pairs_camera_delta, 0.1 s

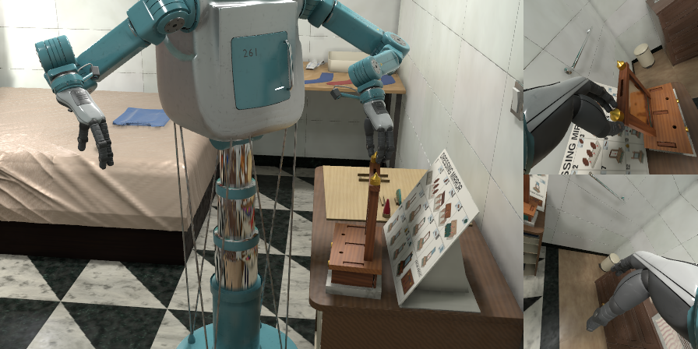R -355 -45 1263, -1 92 38, 65 30 -70, 96, tips 15 -12 123, 21 106 124, 4 106 125. L 295 -50 1537, 0 94 35, -37 -32 87, 30, tips 15 -24 125, 23 -70 126, 7 -69 125. Base. Camera 832, 1 -93 -38

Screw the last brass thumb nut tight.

R: position x=+0 y=+0 z=+0 thumb thumb_x=+0 thumb_y=+0 thumb_z=+0 index index_x=+0 index_y=+0 index_z=+0 | L: position x=+0 y=+0 z=+0 rotation rx=+0.1 ry=-8.8 rz=-3.6 grip=-1 thumb thumb_x=+0 thumb_y=+1 thumb_z=+0 index index_x=+0 index_y=+0 index_z=+0 middle middle_x=+0 middle_y=+0 middle_z=+0 | base forward=+0 left=+0 turn_left=+0.0
